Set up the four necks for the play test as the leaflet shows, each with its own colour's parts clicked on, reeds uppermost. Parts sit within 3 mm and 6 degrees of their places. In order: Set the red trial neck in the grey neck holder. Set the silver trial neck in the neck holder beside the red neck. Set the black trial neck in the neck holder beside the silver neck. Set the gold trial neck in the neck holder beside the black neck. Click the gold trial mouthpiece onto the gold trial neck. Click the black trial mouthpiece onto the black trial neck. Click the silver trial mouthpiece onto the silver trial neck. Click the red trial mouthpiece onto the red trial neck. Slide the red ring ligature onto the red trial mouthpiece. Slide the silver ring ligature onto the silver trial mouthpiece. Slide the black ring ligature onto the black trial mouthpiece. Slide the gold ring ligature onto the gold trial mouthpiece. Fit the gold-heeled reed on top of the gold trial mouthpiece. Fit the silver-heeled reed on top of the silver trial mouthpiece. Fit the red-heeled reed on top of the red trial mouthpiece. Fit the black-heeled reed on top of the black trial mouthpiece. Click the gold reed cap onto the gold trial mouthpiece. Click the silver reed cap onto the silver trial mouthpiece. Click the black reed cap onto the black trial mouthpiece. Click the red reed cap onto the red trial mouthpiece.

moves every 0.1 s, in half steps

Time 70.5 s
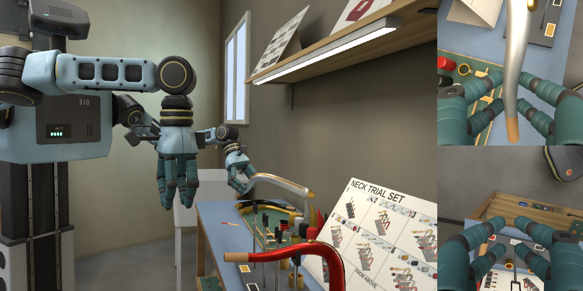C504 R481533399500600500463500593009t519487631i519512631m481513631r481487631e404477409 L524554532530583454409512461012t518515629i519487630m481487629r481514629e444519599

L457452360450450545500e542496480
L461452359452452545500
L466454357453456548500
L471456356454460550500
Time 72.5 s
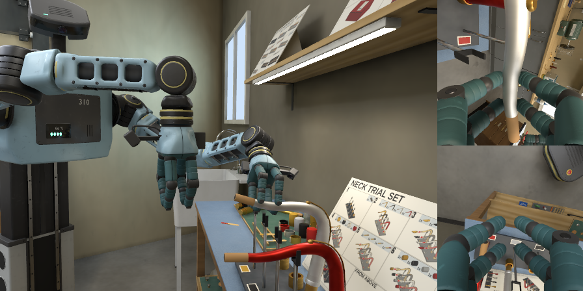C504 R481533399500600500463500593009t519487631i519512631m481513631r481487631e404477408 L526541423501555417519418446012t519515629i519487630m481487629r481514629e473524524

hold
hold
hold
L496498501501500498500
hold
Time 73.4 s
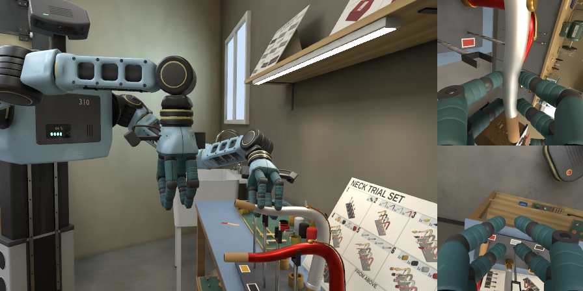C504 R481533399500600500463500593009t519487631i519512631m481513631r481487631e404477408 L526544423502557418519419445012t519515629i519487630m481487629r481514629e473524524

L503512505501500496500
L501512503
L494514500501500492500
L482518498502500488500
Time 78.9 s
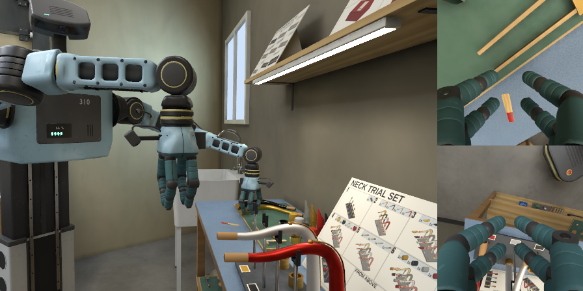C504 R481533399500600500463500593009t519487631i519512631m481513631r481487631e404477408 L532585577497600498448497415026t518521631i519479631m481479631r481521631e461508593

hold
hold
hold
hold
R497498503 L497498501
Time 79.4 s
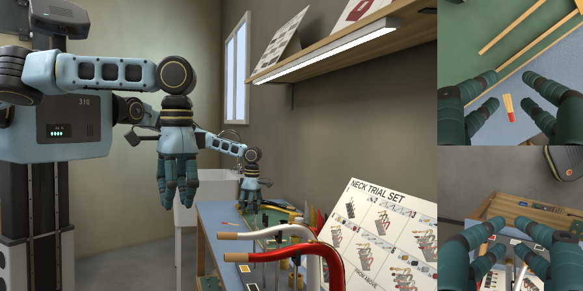C504 R481533399500600500463500593009t519487631i519512631m481513631r481487631e404477408 L532585577497600499448498415026t518521631i519479631m481479631r481521631e461508593

hold
hold
L496498501
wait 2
B499502499
B495506497
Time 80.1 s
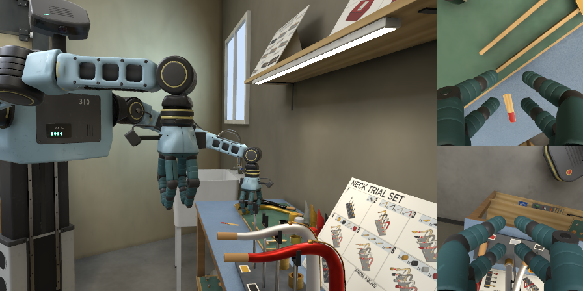C504 R481533399500600500463500593009t519487631i519512631m481513631r481487631e404477409 L532585577497600499448498415026t518521631i519479631m481479631r481521631e461508593

B491513495
B486520492
B481528489
B476534485
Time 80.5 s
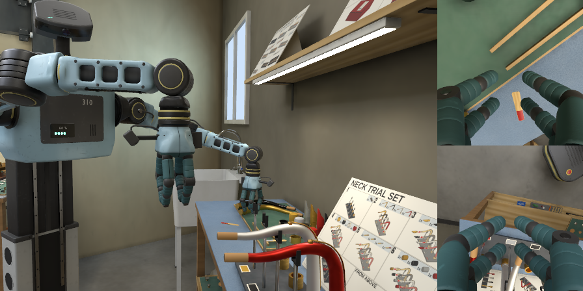C504 R479533404500600500464500593009t519487631i519512631m481513631r481487631e402477417 L534585581497600499446498416026t518521631i519479631m481479631r481521631e463508600

B472540483
B469545481
B467549480
B464553478
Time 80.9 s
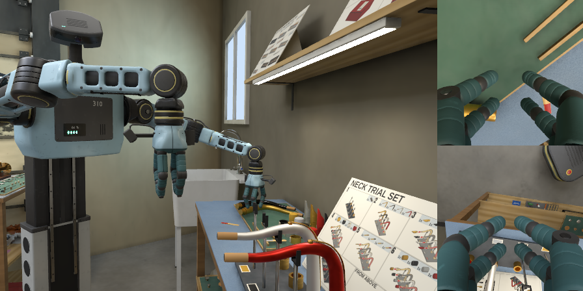C504 R474533421500600500469500595009t519487631i519512631m481513631r481487631e398477438 L538585595497600499442498419026t518521631i519479631m481479631r481521631e469508617

B462556476
B461558475
B460559475
B459560475
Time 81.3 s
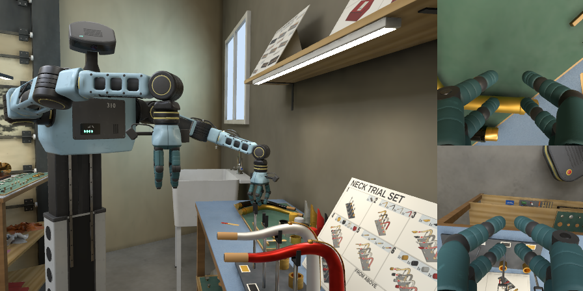C504 R469533445500600500477500597009t519487631i519512631m481513631r481487631e394477466 L546585614497600499435498424026t518521631i519479631m481479631r481521631e478508639

B459560475
R496500501 B461558476
B463555477
B465552478
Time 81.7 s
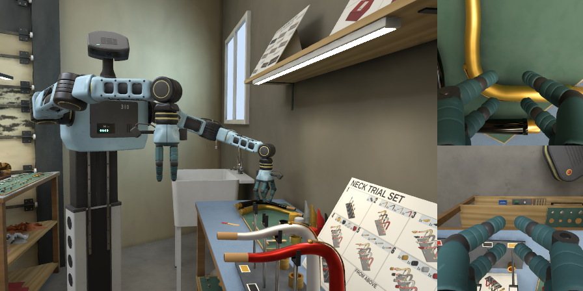C504 R465533468500600500484500599009t519487631i519512631m481513631r481487631e393477494 L554585631497600499430498428026t518521631i519479631m481479631r481521631e489508661

B467548480
B470544482
B474538484
B478532486
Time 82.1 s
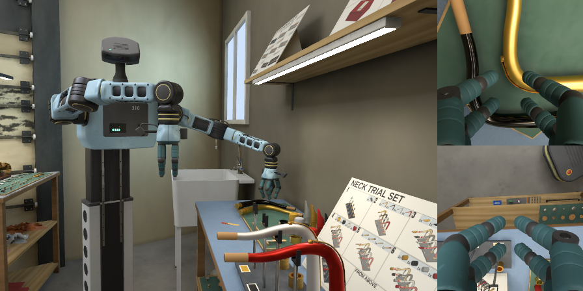C504 R464533486500600500489500599009t519487631i519512631m481513631r481487631e393477516 L562585643497600500426498432026t518521631i519479631m481479631r481521631e498508677

B482525489
B486519492
B492512495
B497505498
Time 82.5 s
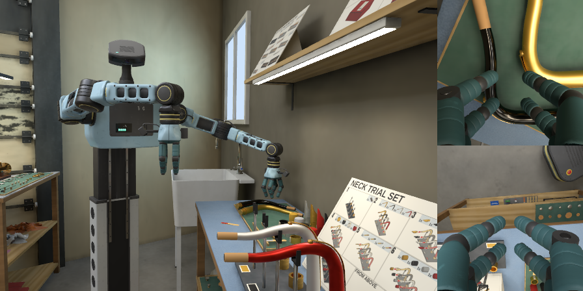C504 R463533494500600500492500600009t519487631i519512631m481513631r481487631e393477525 L565585649497600500425498434026t518521631i519479631m481479631r481521631e502508684

hold
hold
hold
hold
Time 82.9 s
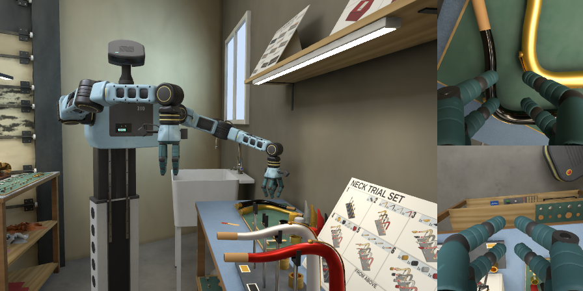C504 R463533493500600500492500600009t519487631i519512631m481513631r481487631e393477526 L565585648497600500425498434026t518521631i519479631m481479631r481521631e502508684

hold
hold
hold
hold
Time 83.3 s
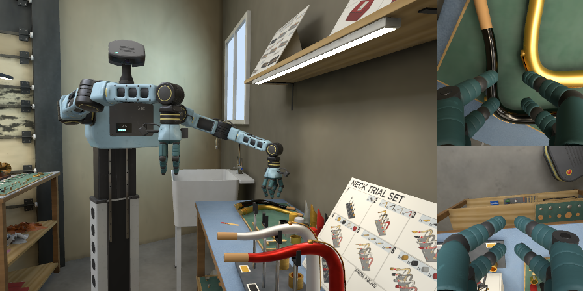C504 R464533494500600500492500600009t519487631i519512631m481513631r481487631e393477526 L566585649497600500425498434026t518521631i519479631m481479631r481521631e502508684

hold
hold
hold
L512498502
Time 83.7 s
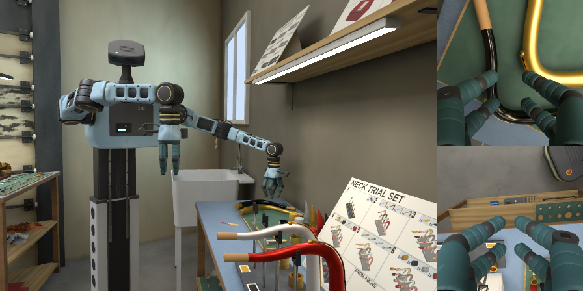C504 R464533494500600500492500600009t519487631i519512631m481513631r481487631e393477526 L566585648497600500425498434026t518521631i519479631m481479631r481521631e502508684

L529498501
L546500502
L552502502500502500500
L535502501
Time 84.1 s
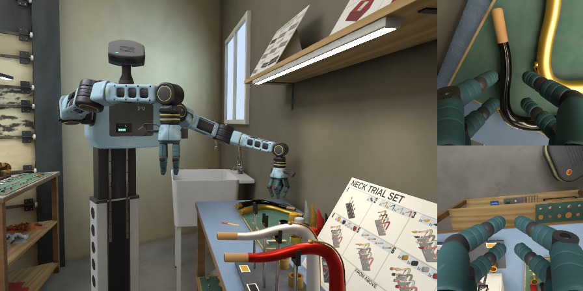C504 R464533494500600500492500600009t519487631i519512631m481513631r481487631e393477526 L574585649497600499424497435026t518521631i519479631m481479631r481521631e504513677

hold
L502498501
hold
hold
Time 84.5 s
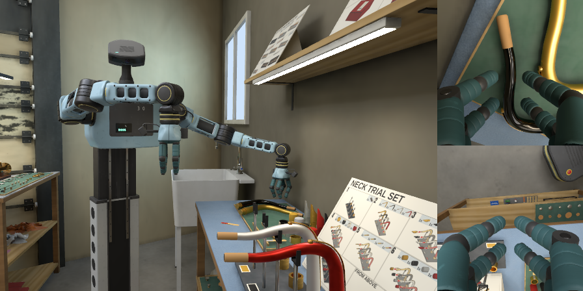C504 R463533494500600500492500600009t519487631i519512631m481513631r481487631e393477526 L575586649497600500424497435026t518521631i519479631m481479631r481521631e505514673

hold
hold
hold
L496518501
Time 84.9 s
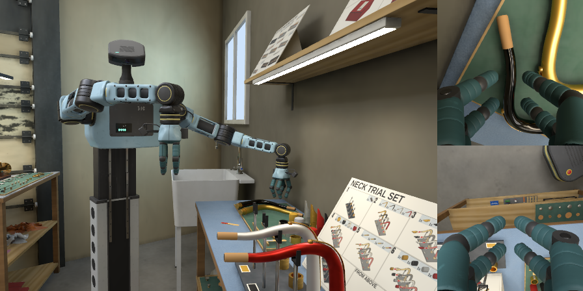C504 R464533494500600500492500600009t519487631i519512631m481513631r481487631e393477526 L575586649497600500424497435026t518521631i519479631m481479631r481521631e505514673

L495536503
L494552500
L494552500
L494548498500500500500
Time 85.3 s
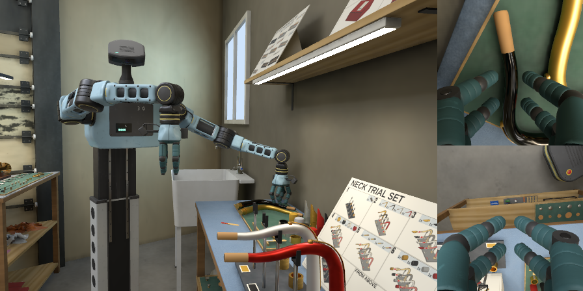C504 R464533494500600500492500600009t519487631i519512631m481513631r481487631e393477526 L575593649497600500424497435026t518521631i519479631m481479631r481521631e505517669

L494538498
L496524501
hold
hold
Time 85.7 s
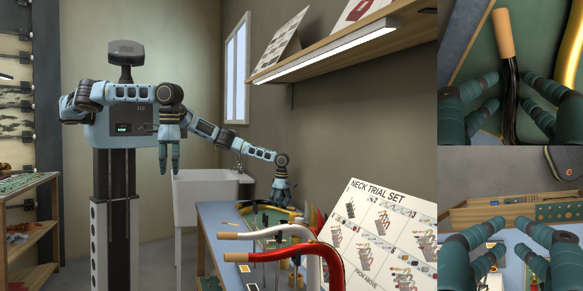C504 R463533494500600500492500600009t519487631i519512631m481513631r481487631e393477526 L575598649497600499424497435025t518521631i519480631m481479631r481521631e505519665

Lt500495500i500504501m500505500r500495500
Lt500494498i500508498m500509497r500491497
Lt500486495i500520493m500521492r500479492
Lt500480490i500531484m500530484r500469483
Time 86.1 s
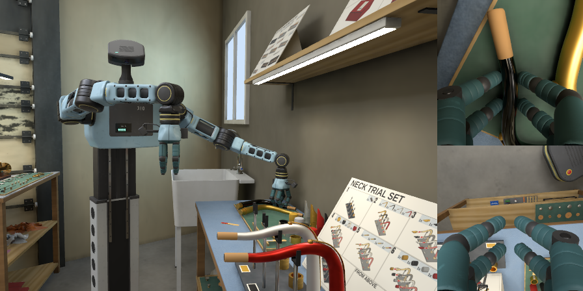C504 R464533494500600500492500600009t519487631i519512631m481513631r481487631e393477526 L576598649497600500424498435013t518514629i519484630m481485630r481515630e505519665

Lt500481490i500531483m500531482r500469482
Lt500483492
Li500529485
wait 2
L489494503
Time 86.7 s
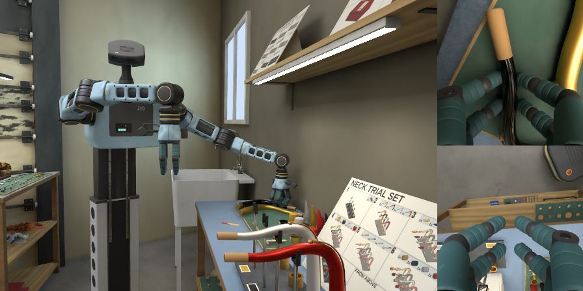C504 R463533494500600500492500600009t519487631i519512631m481513631r481487631e393477526 L575599649497600500424498435011t518513628i519485629m481485630r481514630e505519665

L482490505
L470486515
L459486524
L449492528
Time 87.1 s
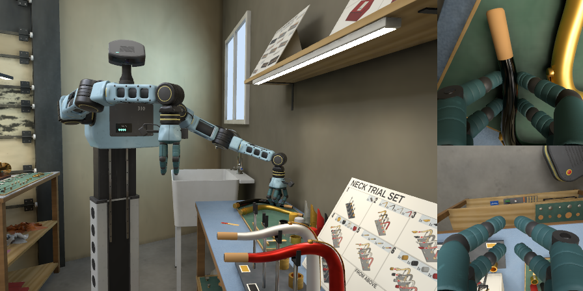C504 R464533494500600500492500600009t519487631i519512631m481513631r481487631e393477526 L571597651497600500424498435011t518513629i519486629m481485629r481514630e503518673

L447498527
L457504522
L470506514
L483506507
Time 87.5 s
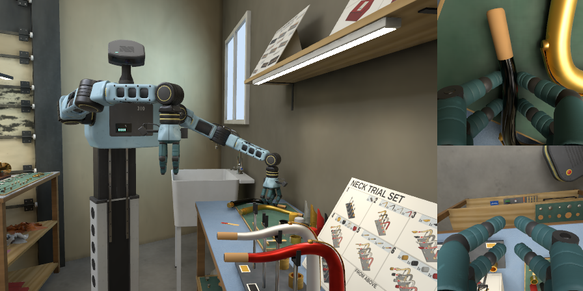C504 R463533494500600500492500600009t519487631i519512631m481513631r481487631e393477526 L565598655497600500424498435011t518513629i519486629m481485629r481514630e500515683

L491502503499500502500
hold
L493500502
hold
L496496501500500500500
hold
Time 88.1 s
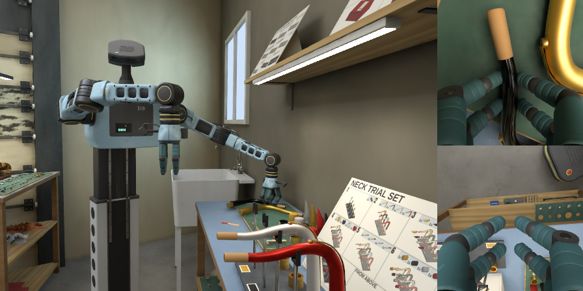C504 R464533494500600500492500600009t519487631i519512631m481513631r481487631e393477526 L564598655497600499424497435011t518513629i519486629m481485629r481514630e500515683

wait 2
L497498501t500486494i500524488m500527486r500474486
Lt500494498i500511496m500512495r500488495
Lt500501500i500499500m500499500r500501500
Lt500502500i500497500m500497500r500502500
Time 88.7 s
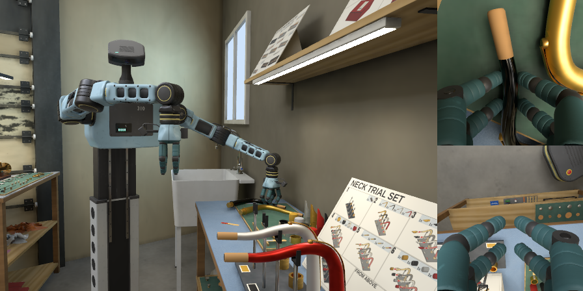C504 R463533494500600500492500600009t519487631i519512631m481513631r481487631e393477526 L564598655497600499424497435015t518515629i519484630m481483630r481517630e500515683

Lm500498500
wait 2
L496484501
L499466497500498500500t500503502i500496502m500499501r500501501
L513452485500490500500t500497500i500507499m500508498r500492498
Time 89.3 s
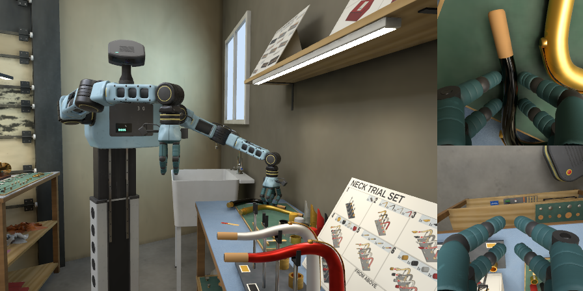C504 R464533494500600500492500600009t519487631i519512631m481513631r481487631e393477526 L565597655497600499424497435017t518516629i519482630m481482630r481517630e500514684

L533444471500480500500t500489496i500520492m500520492r500479491
L547450458502472501500t500502501i500499501m500498501r500502501
L555458453502468501500
L542474461502476501500
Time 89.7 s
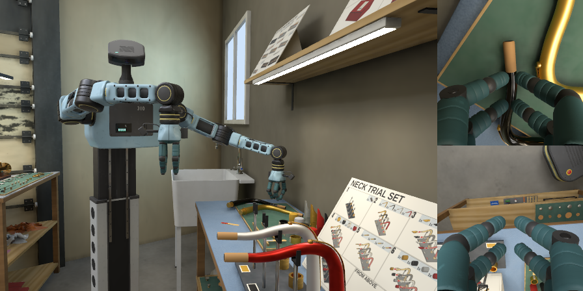C504 R463533494500600500492500600009t519487631i519512631m481513631r481487631e393477526 L572588649496600499434497425011t518515630i519488629m481487629r481512629e504515676

Lm500494502
L502492492
L496496501
hold
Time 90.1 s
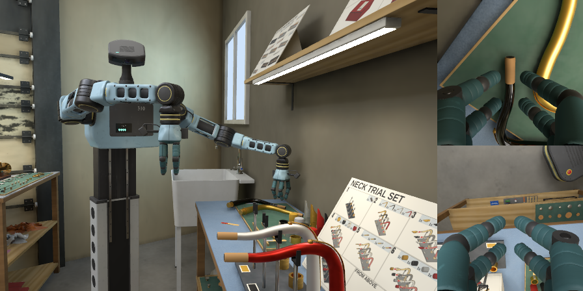C504 R464533494500600500492500600009t519487631i519512631m481513631r481487631e393477526 L575587646496600500439497421021t518519631i519482631m481482631r481518631e506516670

hold
hold
hold
hold
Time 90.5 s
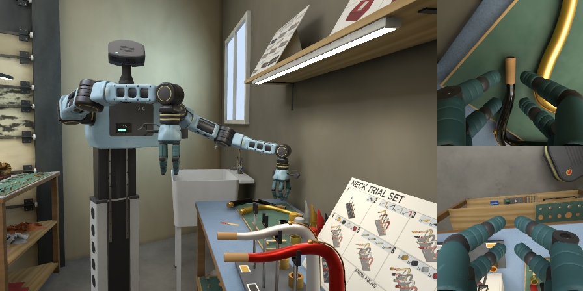C504 R464533494500600500492500600009t519487631i519512631m481513631r481487631e393477526 L575587646496600500439497421021t518519631i519481631m481482631r481518631e506516670

L496496499
hold
hold
L496498501
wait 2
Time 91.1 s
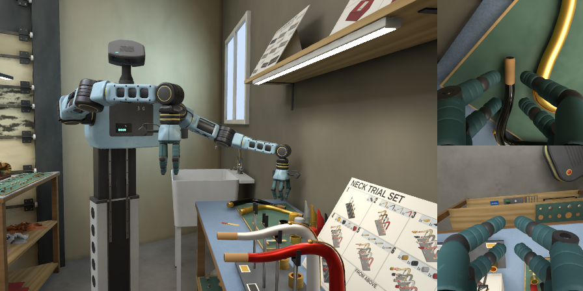C504 R464533494500600500492500600009t519487631i519512631m481513631r481487631e393477526 L575587646496600500439497421021t518519631i519481631m481482631r481518631e506516670

L496514501498498499500
L496532501
L494548500
L494554498501500498500
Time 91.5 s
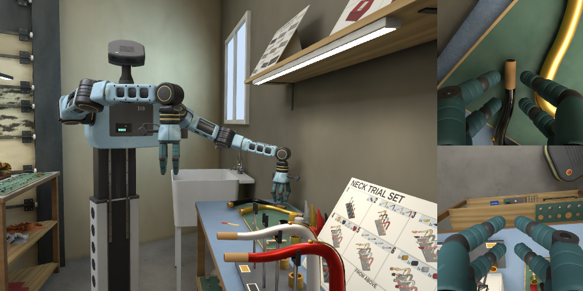C504 R463533494500600500492500600009t519487631i519512631m481513631r481487631e393477526 L575591646496600499439497421021t518519631i519481631m481482631r481518631e505518668

L494548498
L496540499
L496524501
hold
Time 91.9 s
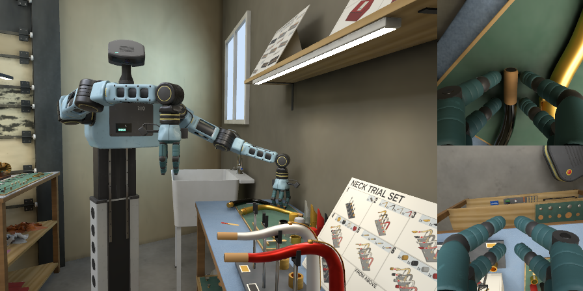C504 R464533494500600500492500600009t519487631i519512631m481513631r481487631e393477526 L575598646497600499439497420020t518519631i519482630m481482631r481518631e505520663

Lt500495498i500506498m500508497r500492497
Lt500484493i500523490m500524489r500476489
Lt500474487i500536479m500537478r500463478
Lt500476487i500537477m500536476r500464476
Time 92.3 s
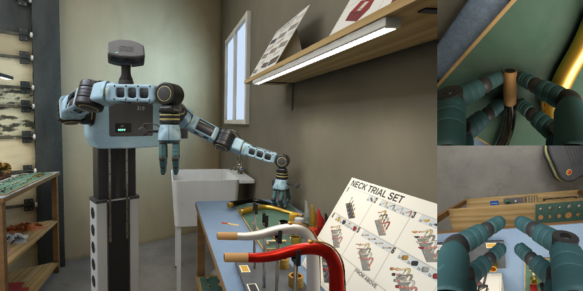C504 R463533494500600500492500600009t519487631i519512631m481513631r481487631e393477526 L575599646498600499439498421011t518513629i519486629m481487629r481514629e505520663

Lt500479489i500533480m500534478r500465477
Lt500480490i500532481m500533479r500466478
Lt500479489i500533479m500535477r500465476
Li500534478m500535476
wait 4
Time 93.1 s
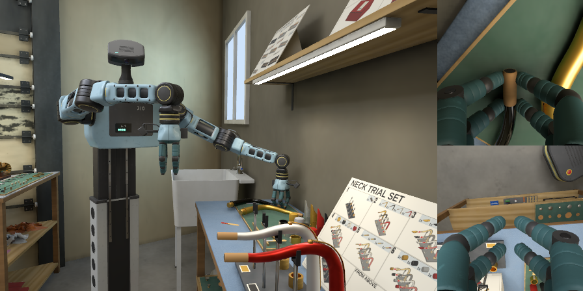C504 R463533494500600500492500600009t519487631i519512631m481513631r481487631e393477526 L575599646498600499439498421009t518512628i519487629m481487629r481513629e505520663

R498500514500498500500 L492494498
R500500538500494500500 L492476498
R503498568500488500500 L494446500
R504498592500482500500 L495412503
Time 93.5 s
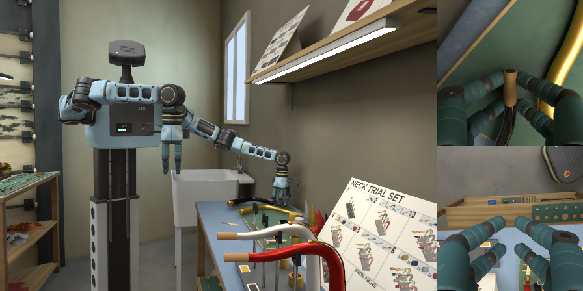C504 R465533501500600500488500599009t519487631i519512631m481513631r481487631e391476524 L575594645497600499439498421009t518512628i519487628m481487629r481513629e505519666

R504496600501482498500 L492386499498502499500
R503498595501484498500 L485370493496506499500
R503498570502488501500 L478368476492518493500e498436566
R500500540502492501500 L464376455483536488500
